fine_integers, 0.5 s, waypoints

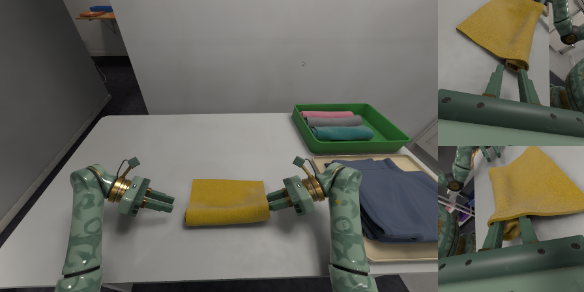R 426 -134 50, -9 89 -46, 89 -13 -43, 27. L 428 145 48, -7 -88 -47, -90 -15 41, 27. Base. Head 0 45. Camera 192 0 523, 71 0 -71, 0 -100 0
42589,-13354,5026,-17548,-11520,-5939,2688,42798,14519,4782,17677,-11616,6167,2655,0,0,0,-26,7839

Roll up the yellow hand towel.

42801,-15391,6043,-17537,-11516,-5944,2688,42955,16567,5855,17673,-11610,6170,2655,-4,-8,0,-49,7828
